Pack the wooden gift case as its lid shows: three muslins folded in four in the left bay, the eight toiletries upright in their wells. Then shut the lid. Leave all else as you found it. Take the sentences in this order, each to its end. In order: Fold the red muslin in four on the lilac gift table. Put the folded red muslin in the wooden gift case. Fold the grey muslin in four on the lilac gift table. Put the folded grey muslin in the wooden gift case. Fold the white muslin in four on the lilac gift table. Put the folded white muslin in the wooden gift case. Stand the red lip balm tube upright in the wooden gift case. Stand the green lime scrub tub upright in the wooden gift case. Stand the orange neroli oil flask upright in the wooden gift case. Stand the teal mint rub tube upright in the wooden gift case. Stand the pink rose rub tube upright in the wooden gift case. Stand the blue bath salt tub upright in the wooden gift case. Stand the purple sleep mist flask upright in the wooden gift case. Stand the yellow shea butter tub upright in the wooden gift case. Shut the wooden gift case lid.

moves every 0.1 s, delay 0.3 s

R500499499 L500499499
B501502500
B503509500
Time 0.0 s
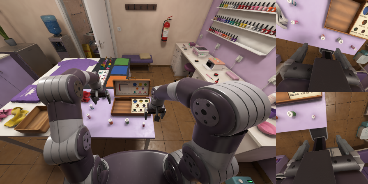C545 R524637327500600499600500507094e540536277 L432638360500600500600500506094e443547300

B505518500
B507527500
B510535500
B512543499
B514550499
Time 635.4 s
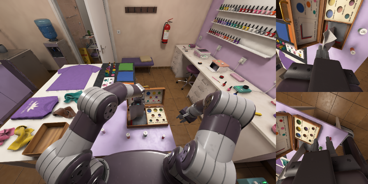C545 R577662338483597519555526420028e562555288 L498640364497592539501539408002e469553290

L500487478497502501500
L501489478498502501500
L501492479498502500500
L500495479
Re500501500 L500498479498501501500e497492490
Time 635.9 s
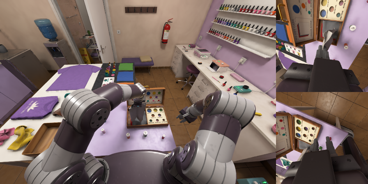C545 R577662338483597519555526420028e562555289 L498634353498593536497536407002e466548282

L500500479499502501500
L500501479
L500503480500501500500
L500503483499501501500
L500503488499502501500
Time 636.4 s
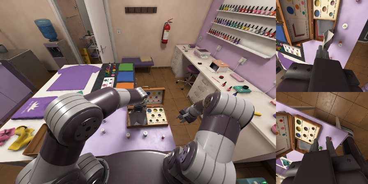C545 R577662338483597519555526420028e562555289 L499634343498594535494535406002e464545275

L500506494
L499509499
L498511500
L499512501
L499510502
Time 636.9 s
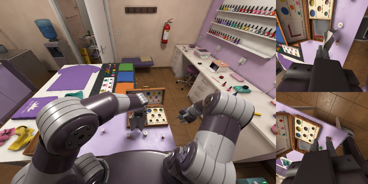C545 R577662338483597519555526420028e562555289 L499638338498594534492534406002e464545274

L499506503
L499503507
L498502511
L498501515
L498500518
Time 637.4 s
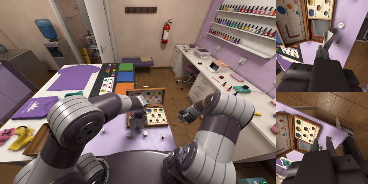C545 R577662338483597519555526420028e562555289 L499642341498594534492534406002e466547277

L499500520
L499501519
L498502517501500500500
L498503516502499499500
L498505515503499499500
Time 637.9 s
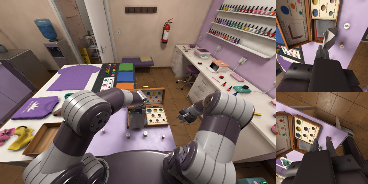C545 R577662338483597519555526420028e561555288 L499643351498594534492533406002e468549283

L498506514503499500500
L498507514
L498508513502499500500
L499509512
L499510511502500499500
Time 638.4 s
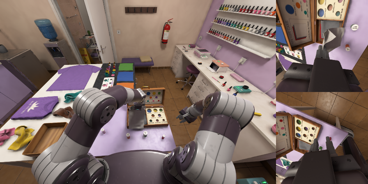C545 R577662338483597519555526420028e562555288 L498647359497593537494536407002e470553290

L498510511502500499500
L498511510502499500500
L498511510502499500500
L498511510
L499511511502500499500
